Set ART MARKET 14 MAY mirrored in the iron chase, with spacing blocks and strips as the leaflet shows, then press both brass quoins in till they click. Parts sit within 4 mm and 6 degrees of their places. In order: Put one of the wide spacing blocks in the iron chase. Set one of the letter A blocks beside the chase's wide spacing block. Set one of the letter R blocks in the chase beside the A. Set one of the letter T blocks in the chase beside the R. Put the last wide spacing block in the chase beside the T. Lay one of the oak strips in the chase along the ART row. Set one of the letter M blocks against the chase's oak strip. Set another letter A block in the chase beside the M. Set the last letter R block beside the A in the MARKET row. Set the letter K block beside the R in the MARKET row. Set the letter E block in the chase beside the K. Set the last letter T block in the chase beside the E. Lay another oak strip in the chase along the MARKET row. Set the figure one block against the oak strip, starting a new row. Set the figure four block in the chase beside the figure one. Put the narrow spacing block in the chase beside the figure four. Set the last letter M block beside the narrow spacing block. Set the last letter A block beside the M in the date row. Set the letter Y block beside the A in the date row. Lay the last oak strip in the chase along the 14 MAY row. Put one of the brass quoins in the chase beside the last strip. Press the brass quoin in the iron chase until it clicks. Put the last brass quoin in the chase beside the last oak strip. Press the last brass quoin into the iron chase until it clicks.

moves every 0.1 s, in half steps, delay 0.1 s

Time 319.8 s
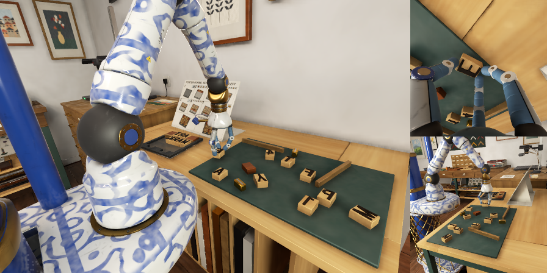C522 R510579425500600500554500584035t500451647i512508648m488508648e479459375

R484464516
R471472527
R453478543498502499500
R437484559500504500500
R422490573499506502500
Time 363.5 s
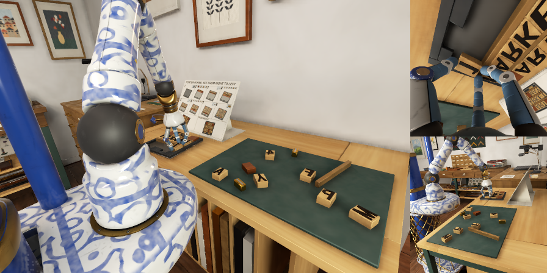C522 R467583450510599511563485576035t500449647i511506648m488506648e455462387

hold
Rt500494500i500501500m500501500
hold
Rt500494500
Rt500495499m500499500
Rt500497500
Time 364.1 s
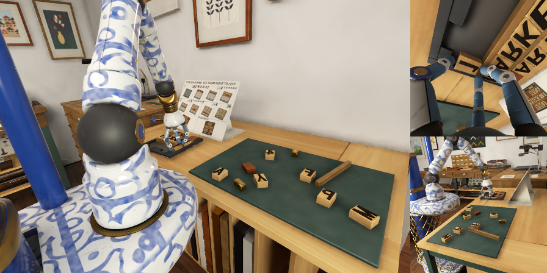C522 R468583450510599511563485576040t500443647i511506648m488507648e455462387

Rt500499500i500500501
Rt500501500
hold
Rt500501500i501500500
hold
Ri502501500
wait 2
R500490500
R501480498
R504476497i501501500m499501500
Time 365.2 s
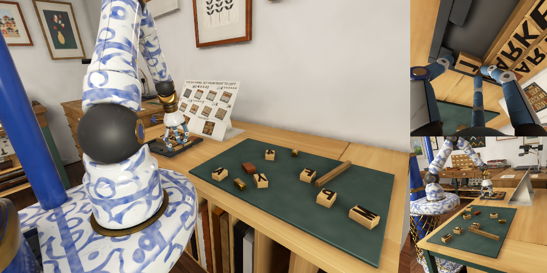C522 R468582450510599511563485576041t500442646i512506649m488506648e455461387

R508474498500498500500i502501500m499502500
R522472494
R536472488499496502500i502501500m499502500
R559478480497494501500i502501500m499501500
R584482473495492502500i501501500
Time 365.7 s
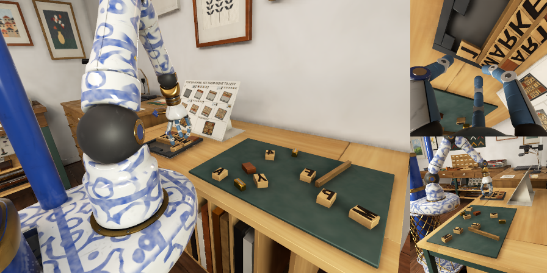C522 R472575448509599511562485577043t500442646i514508649m487508648e458458382

R601486467495490502500
R610488463495490502500i500500499m500500499
R613490462495490502500
R613494462496490503500
R613496462496488503500i499500499
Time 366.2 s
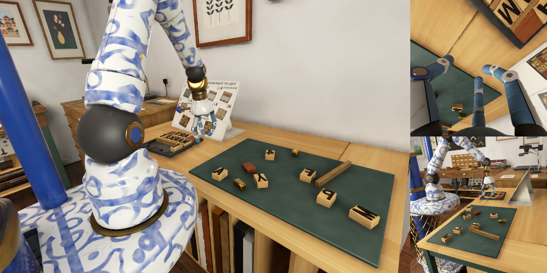C522 R500571439507600507554490583044t500442646i515508648m487508647e471457377

R615498463494488503500
R613502462495490502500
R613504462495490502500
R613506462495488502500
R613510462496488503500
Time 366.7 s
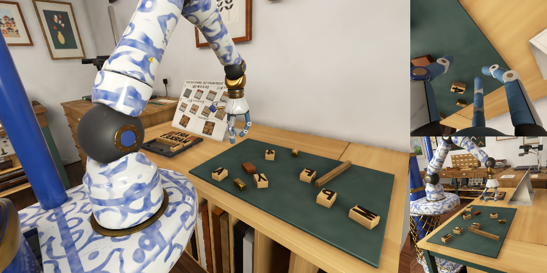C522 R531571428502600503545496589044t500442646i514508647m487508647e487462375

R599512466497490501500
R580514471497494501500
R556518481497496501500
R535520490498496499500
R515512494
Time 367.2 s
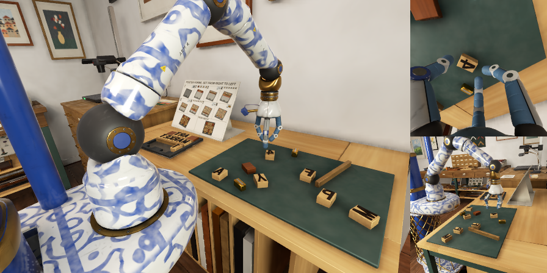C522 R555575420499600500538500593044t500442646i514508647m487508647e502471374

R503502499
hold
hold
hold
R501512498
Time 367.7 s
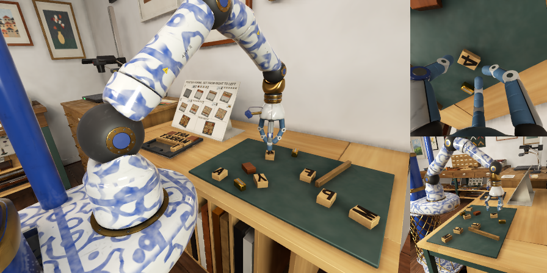C522 R557576419500600500537500593044t500442646i514508647m487508647e503473375

R503524499
R503528499
R501528498
R500522500
R500514500
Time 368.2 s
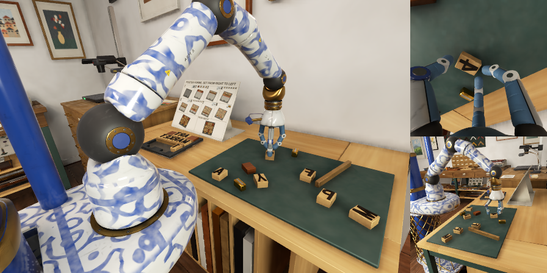C522 R558583419500600499537501593044t500442646i514508647m487508647e505475376

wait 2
R500500500
hold
Rt500507500i498499500m502499500
hold
Rt500507500
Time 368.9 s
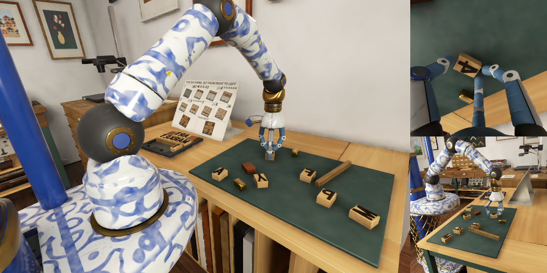C522 R558584419500600500537500593042t500443646i513508647m487508647e506476376

R500500500502500501500t500506500i498499500m502499500
Rt500506500
Rt500506500i499498500m501498500
Rm501497500
Ri500497500m500496500
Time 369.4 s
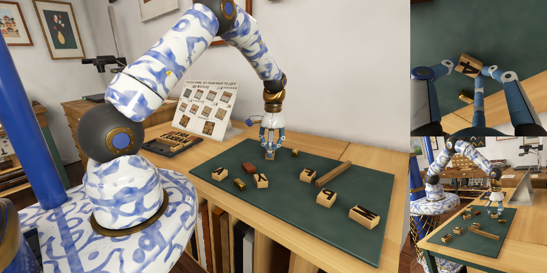C522 R558584419500600500537500593035t500450647i512508648m489507648e506476376

Ri500496500
hold
Ri499496500m501496500
R500500500
hold
R500498500
R500484500
R500468500
R496460500
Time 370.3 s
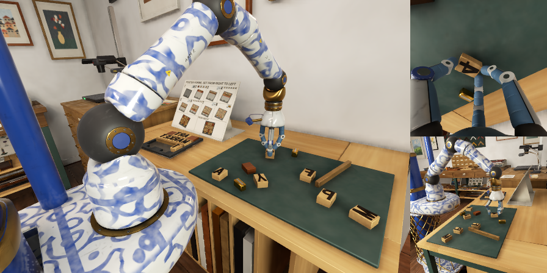C522 R558581419500600500537500593035t500450647i512507649m489507649e506475376

R490460501500502500500
R480464507
R467472514500502500500
R444480522500506500500
R423484528500508500500
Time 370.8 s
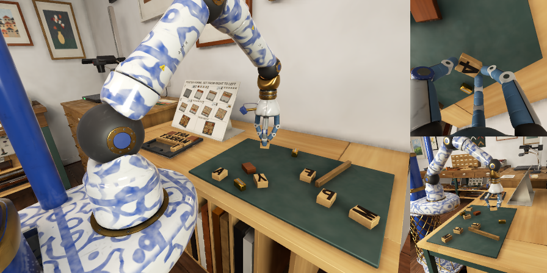C522 R552572421500600501539499592035t500450647i512507649m489507649e500470374

R404488536499508502500
R396490538499510502500
R393494539499510502500
R391496540499510502500
R391498540499510502500
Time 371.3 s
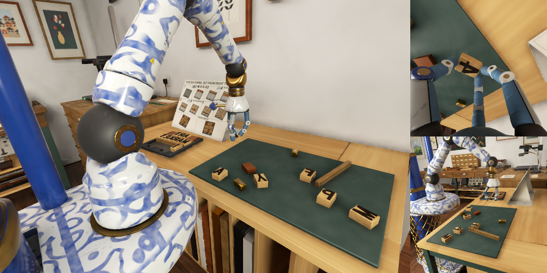C522 R524570431500600500547500588035t500450647i512507649m489507649e486462376

R392498538499510502500
R393500539500508500500
R393504539500508500500
R393506539501510503500
R393506539501510503500
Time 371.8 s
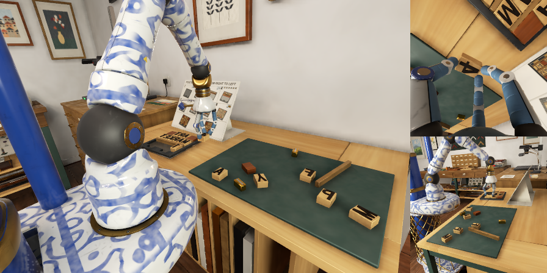C522 R495570442501600500555500584035t500450647i512507649m489507649e473459380

R391508540499510502500
R393512539500510500500
R408516533502508501500
R423516528502506501500
R445518520501506503500
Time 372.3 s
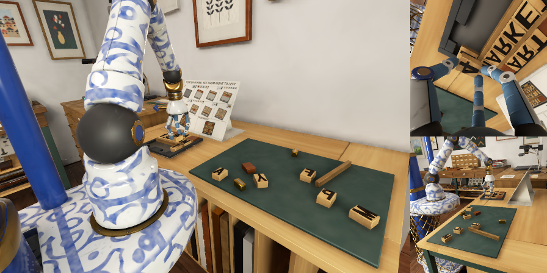C522 R467574453501600500562500578035t500450647i512507649m489507649e461462387

R466516511
R484510505
R496504503500500500500
R500500500
hold
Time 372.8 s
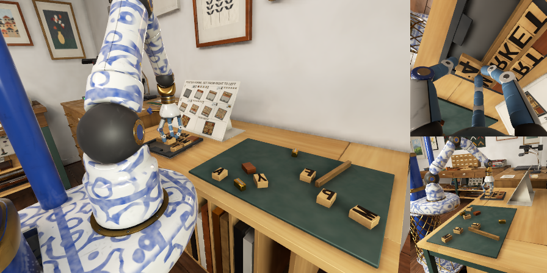C522 R460577455500600500564500577035t500450647i512507649m489507649e458465391

hold
hold
hold
R501510498508500493500
R502520497517498486500
R497520496518498485500
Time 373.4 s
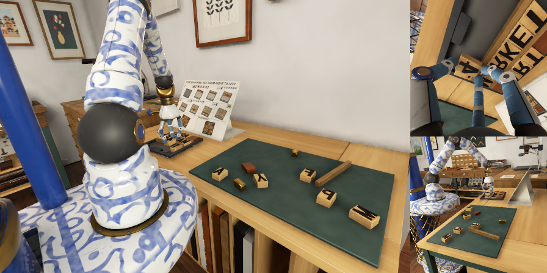C522 R461578455503600504564494577035t500450647i512507649m489507649e457464390

R496520495516500488500
R497516496
R501510498
R506506501501500498500
R509502500
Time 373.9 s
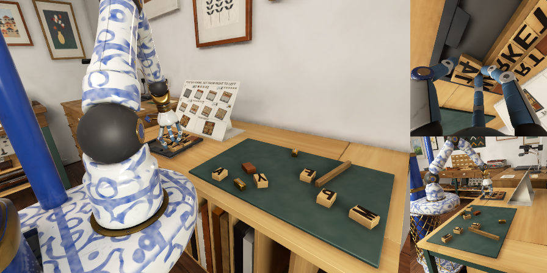C522 R461583455510599513563483576035t500450647i512507649m489507649e452463389

hold
R503500499
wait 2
Rt500494500i501502500m499500500
Rm499500500
Rt500494500i501502500
